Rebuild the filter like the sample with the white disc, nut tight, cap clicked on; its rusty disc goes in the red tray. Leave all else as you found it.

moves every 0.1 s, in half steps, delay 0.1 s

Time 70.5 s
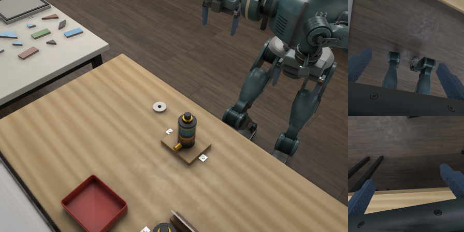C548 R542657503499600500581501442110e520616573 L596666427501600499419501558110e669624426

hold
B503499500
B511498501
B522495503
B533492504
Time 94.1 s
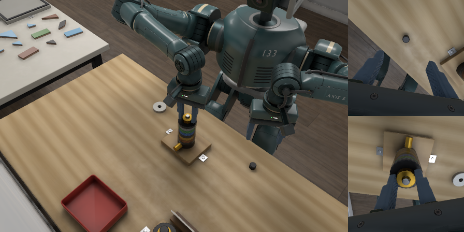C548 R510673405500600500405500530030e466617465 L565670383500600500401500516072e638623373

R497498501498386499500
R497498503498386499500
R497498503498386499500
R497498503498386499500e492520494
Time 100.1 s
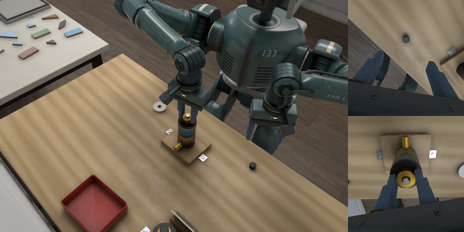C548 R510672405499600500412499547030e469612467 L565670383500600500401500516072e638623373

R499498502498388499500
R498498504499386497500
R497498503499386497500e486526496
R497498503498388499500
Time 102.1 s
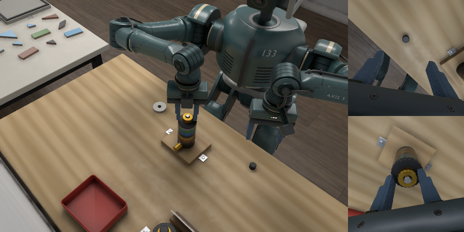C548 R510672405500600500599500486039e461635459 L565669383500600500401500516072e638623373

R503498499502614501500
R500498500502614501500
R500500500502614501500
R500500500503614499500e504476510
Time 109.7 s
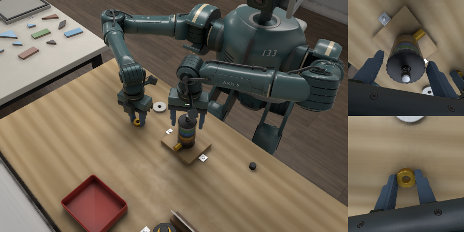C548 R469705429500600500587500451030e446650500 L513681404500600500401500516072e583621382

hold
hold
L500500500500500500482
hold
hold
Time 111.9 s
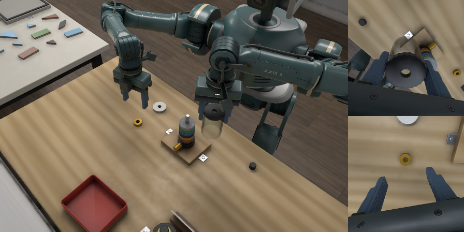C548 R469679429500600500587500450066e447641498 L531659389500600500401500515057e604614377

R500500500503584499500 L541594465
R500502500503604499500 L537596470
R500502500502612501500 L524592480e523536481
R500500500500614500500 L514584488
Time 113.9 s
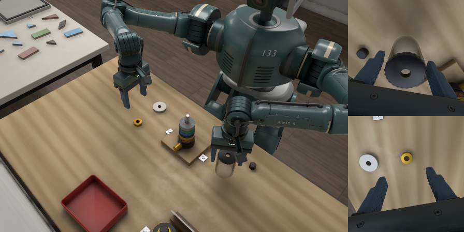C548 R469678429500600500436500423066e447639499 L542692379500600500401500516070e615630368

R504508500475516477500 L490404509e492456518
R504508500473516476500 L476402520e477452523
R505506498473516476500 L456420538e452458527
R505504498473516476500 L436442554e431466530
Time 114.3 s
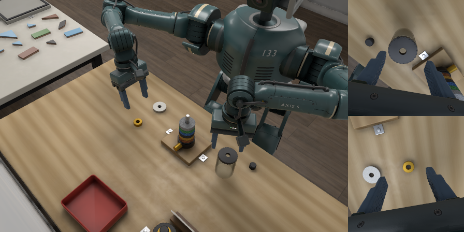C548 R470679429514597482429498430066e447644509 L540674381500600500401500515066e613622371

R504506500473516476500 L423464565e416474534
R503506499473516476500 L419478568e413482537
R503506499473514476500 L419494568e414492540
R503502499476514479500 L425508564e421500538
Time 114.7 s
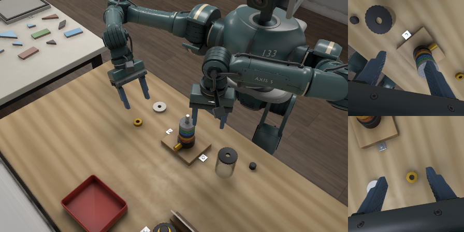C548 R471681428527588461420498439066e449649522 L524665394500600500401500515066e597616378

R500502500486510488500 L447542545e444514520
L473576523e470528498
L491598505e486536486
L497598501
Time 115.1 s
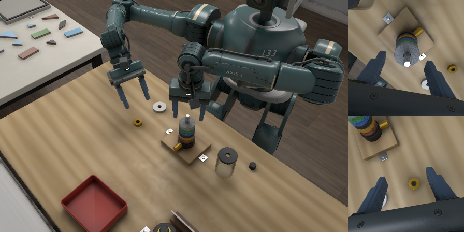C548 R472681428533580449416500445066e451652529 L513673403501600500401501515066e584618383

L500576500
L500548500
L501522498
L500506500
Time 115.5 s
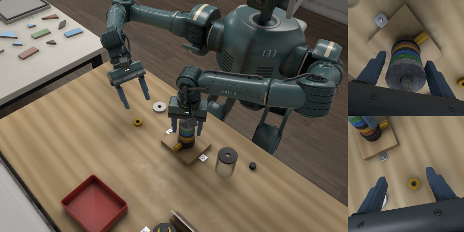C548 R472681428533580450416500445066e451652529 L513689403500600500401500515066e582625380

hold
L500498500500500500479
hold
hold
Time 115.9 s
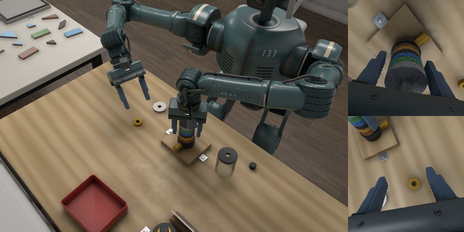C548 R472681428533580450416500445066e451652529 L513690403500600500401500515060e582626380

hold
hold
hold
L500500500500500500494
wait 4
L500474500
L500446500
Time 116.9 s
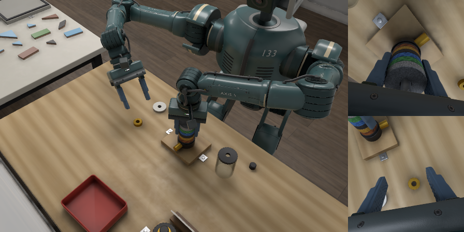C548 R472681428533580450416500445066e451652529 L513690403500600500401500515049e582626380

L500426500
R505500498 L500422500e509464515
R531502487 L500418500e508464518
R560502475 L503420499e508468516
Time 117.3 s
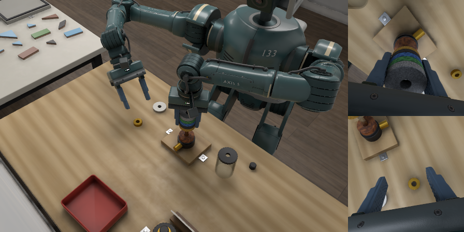C548 R472681428533580450416500445066e451652529 L513677403500600500401500515049e584620382

R584502466 L518434488e519474506
R594504461 L536448476
R600506457499500497500 L559470464
R598506452e489476413 L575488451
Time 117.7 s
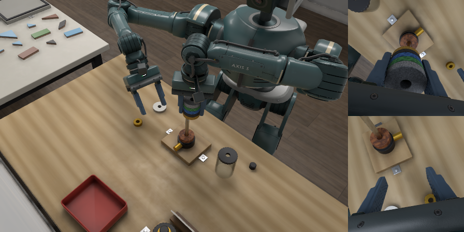C548 R488682421533580450416499445066e448650520 L516662401500600500401500515049e588614383

R589508442e492474399 L584500444
R575512436e500474396 L587500443
R553526446e502494418 L586500445
R529538462500500500500e503504445 L583500448
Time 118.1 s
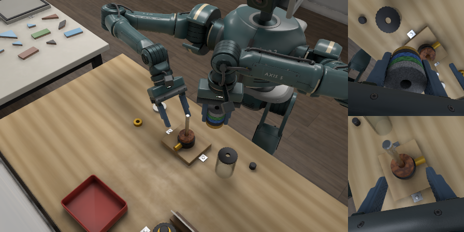C548 R506684409533580449417500445066e446645499 L533661390500600500401500515049e606615376

R512540481 L567498459498500499500
R502534494 L549498471
R499518502 L526498485
hold
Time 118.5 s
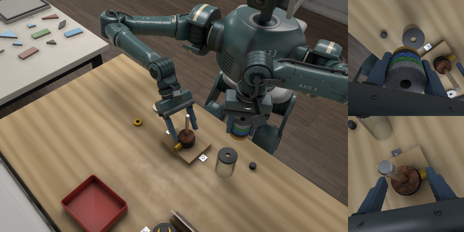C548 R510691404533580450417500445066e447646491 L548661382500600500401500516049e621618373

hold
R498500499500500500479
hold
hold
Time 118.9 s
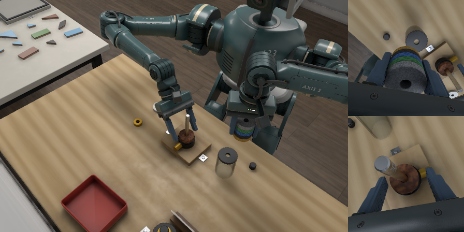C548 R510692404533580449417500445060e447647492 L549661381500600500401500516049e622618373

R496500498
hold
hold
R494500498500500500495
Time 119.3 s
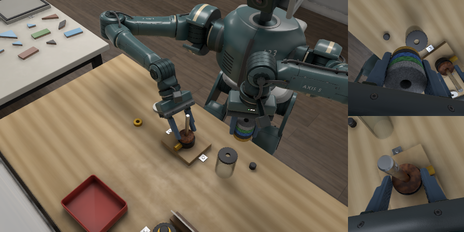C548 R511692405534580450417500444048e447647492 L549661381500600500401500516049e622618373

hold
L498500499
R495500496499502502500
hold
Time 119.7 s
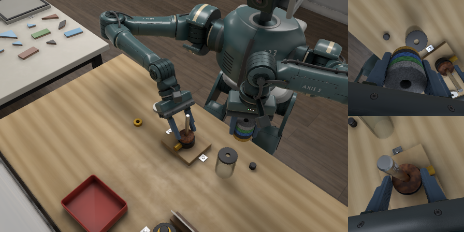C548 R511692405535580450417501444048e447647492 L549661381500600500401500516049e622618373

hold
R494472498
R494442498
R494416498
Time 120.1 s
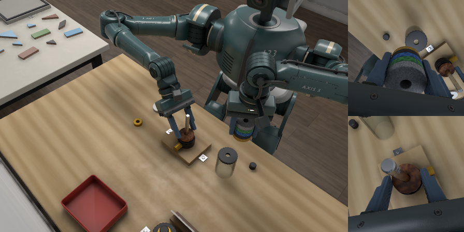C548 R511689405534580450417501444048e447646492 L549661381500600500401500516049e621618373

R494408498
R494404498
R493408495e510458498
R480428481497506501500
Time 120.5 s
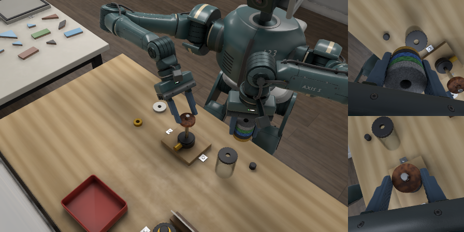C548 R511670405534580451417501444048e448640491 L549661381500600500401500516049e621618373

R463450463497514501500
R439480440497522501500
R447500445500520500500
R472504473500512500500
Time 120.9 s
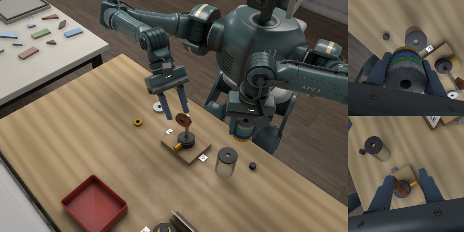C548 R502662396528580447412500453043e449635489 L549661381500600500401500516049e621618373

hold
R500500500
R500500500500500500500
hold
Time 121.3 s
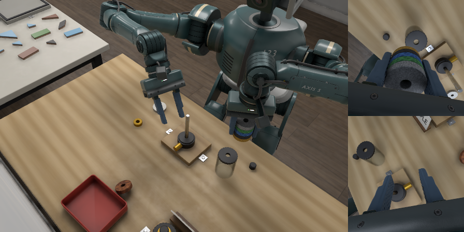C548 R500663394527580446410500456043e449635488 L549661381500600500401500516049e621618373

hold
hold
hold
R482514486500512500529
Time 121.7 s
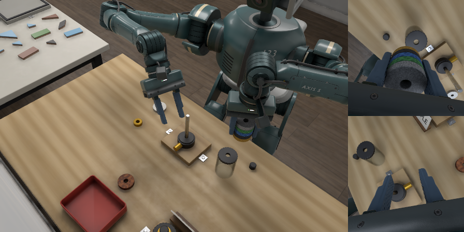C548 R500663394527580446410501456043e449635488 L549661381500600500401500516049e621618373

R462530471500526500500
R451538462500532500500
R447538461500534500500
R445540460500536500500
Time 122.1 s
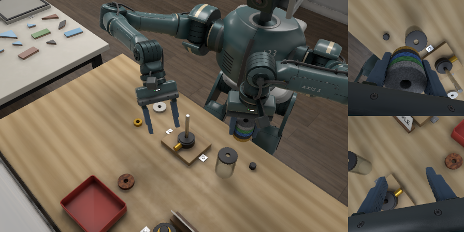C548 R492669388517580442404501473070e449637487 L549661381500600500401500516049e621618373

R447542461500536500500
R446542462500536500500
R447542465500536500500
R450542464499536502500
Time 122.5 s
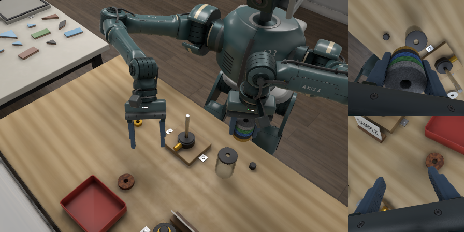C548 R481677380501580440400501499072e450638482 L549661381500600500401500516049e621618373

R450546464501536503500e509502469
R449556466502536501500
R449560466500534500500
R458556471500526500500
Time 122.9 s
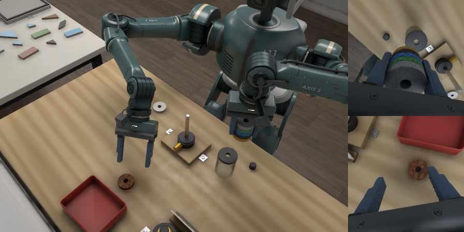C548 R470688373485580442403500525072e451640476 L549661381500600500401500516049e621618373

R470542479500518500500
R485522489499510502500
R494508498
hold
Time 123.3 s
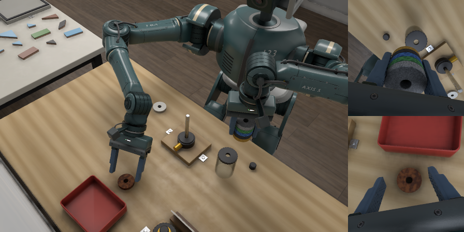C548 R464695369478580444407500536072e453644471 L549661381500600500401500516049e621618373

hold
R497516497500500500494
R495534496
R495542496
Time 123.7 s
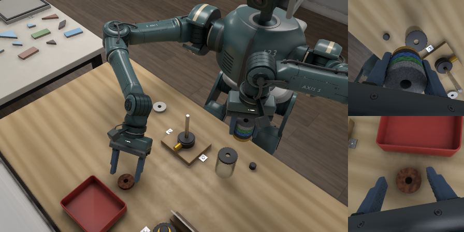C548 R464698369478580444407500536066e453644470 L549661381500600500401500516049e621618373

R499536497
R500522500
hold
hold
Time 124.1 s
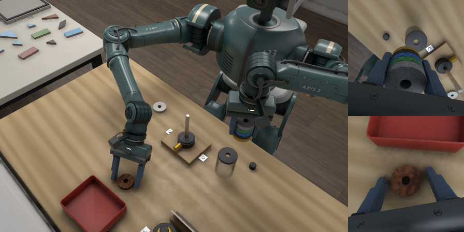C548 R463704368478580444407500536066e453648469 L549661381500600500401500516049e622618373

R500500500500500500478
hold
hold
hold
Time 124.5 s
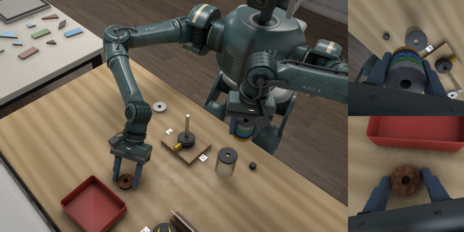C548 R463704368478580444407500536050e453648470 L549661381500600500401500516049e622618373

hold
hold
R500500500500500500493
R500500500500500500504
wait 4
R500470500
R499440497e503468503
R490426487
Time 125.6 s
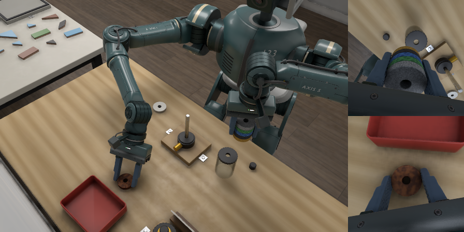C548 R463702368478580444407500536049e453647470 L549661381500600500401500516049e622618373

R477434473
R455458451501500498500
R440484436
R432504428
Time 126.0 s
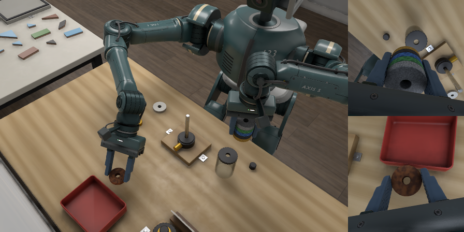C548 R458689363478580444407500536049e455642467 L549661381500600500401500516049e621618373

R434512429
R450536444
R467558465
R484564482
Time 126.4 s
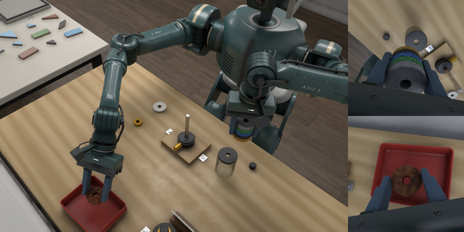C548 R445691349479580444407500536049e462647454 L549661381500600500401500516049e621618373

R493554495
R498534499
R500520500
hold
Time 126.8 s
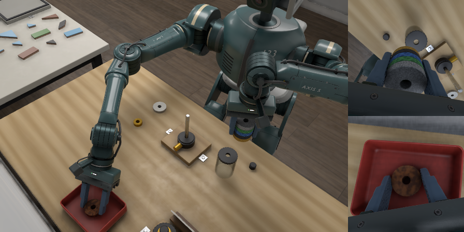C548 R443702347478580444407500536049e463653452 L549661381500600500401500516049e621618373

hold
hold
R500500500500500500500
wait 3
R500500500500500500510
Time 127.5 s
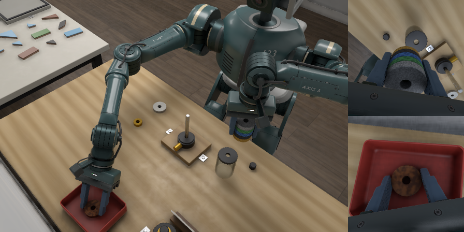C548 R443702346478579443407499536049e463653452 L549661381500600500401500516049e621618373

R500500500500500500509
hold
hold
R500490500
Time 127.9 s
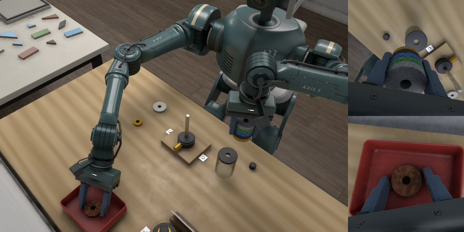C548 R443702346478579443407499536058e463653452 L549661381500600500401500516049e622618373

R500460500501500498500
R505432509501498498514
R514428530500492500500
R523446555500484500500
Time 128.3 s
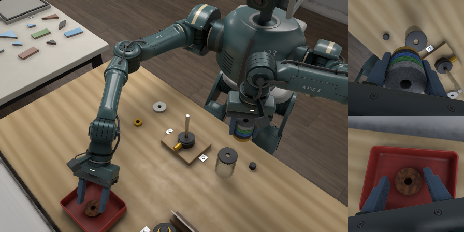C548 R443695347478580444407500536058e463650452 L549661381500600500401500516049e621618373

R532470579498476499500
R542488596498470499500
R546498604500468500500
R547500604500466500500
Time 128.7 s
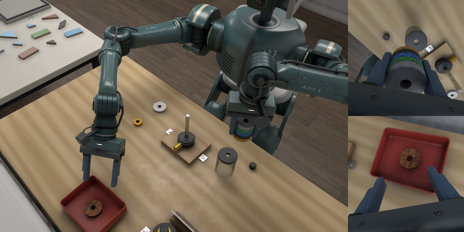C548 R450688362488579440402500521072e453646470 L549661381500600500401500516049e621618373

R547502604500466500500e473502601
R547502606500468500500
R547502606500468500500
R547502606502466501500
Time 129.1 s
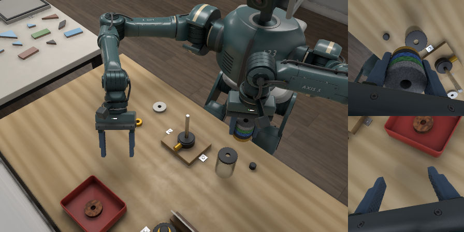C548 R460688384501579439400500497072e447647491 L549661381500600500401500516049e622618373

R547502606502466501500
R547502606500466500500
R547504606500466500500
R547508606503468499500
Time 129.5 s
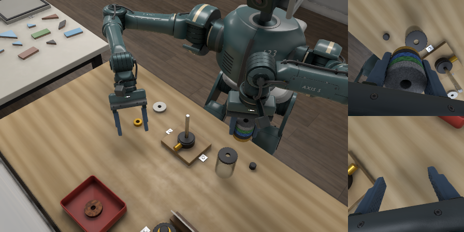C548 R470688406515579441403499474072e446651512 L549661381500600500401500516049e622618373

R547514606503468499500
R546520608500468500500
R545526605500468500500
R542526598501470498500
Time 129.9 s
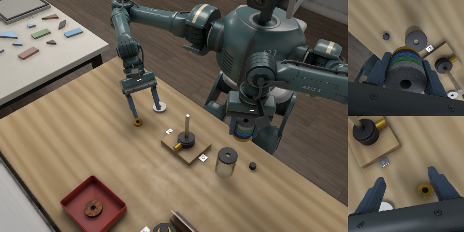C548 R480691429528579446412499453072e452654532 L549661381500600500401500516049e622618373

R532522579503476499500
R523514555502482501500
R511508526
hold
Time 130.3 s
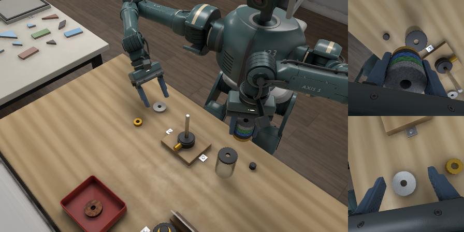C548 R487695445537580452422499438072e460656546 L549661381500600500401500516049e622618373

R500502500501500498500
hold
hold
R505518498500500500494e501506498
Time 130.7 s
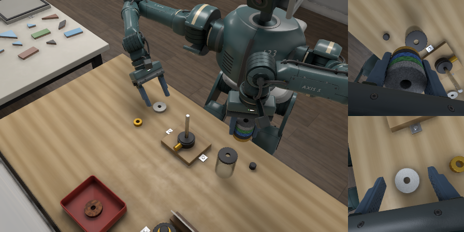C548 R488696446538580453422500437072e460656547 L549661381500600500401500516049e621618373

R510534498e501506498
R507542499e501504498
R502536501
R500522500
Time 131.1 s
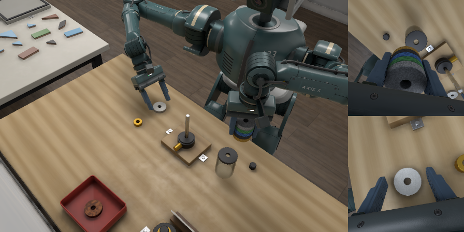C548 R489701446538580453422500437066e460656546 L549661381500600500401500516049e621619373

hold
R500502500
R500500500500500500478
hold
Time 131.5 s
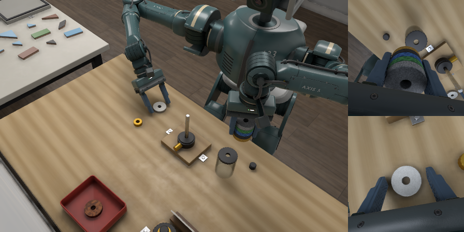C548 R489704446538580453422500437066e460656546 L549661381500600500401500516049e621619373

hold
hold
hold
hold
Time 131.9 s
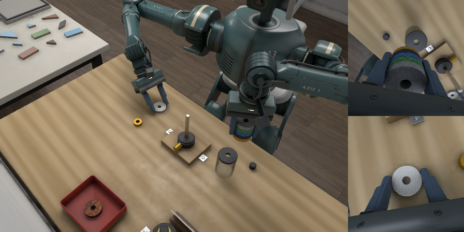C548 R489704446538580453422500437049e460656546 L549661381500600500401500516049e621619373

R500500500500500500493
R499500502500500500504
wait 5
R500474500
R503444499
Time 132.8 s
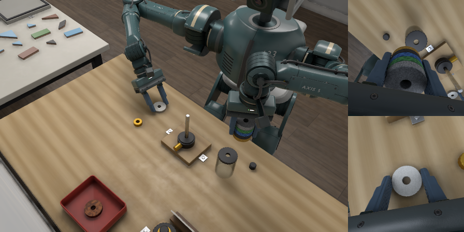C548 R489704446538580453422500437049e460656546 L549661381500600500401500516049e621619373

R505418493
R509406484
R518406466500502500500
R526412453500504500500e462476425
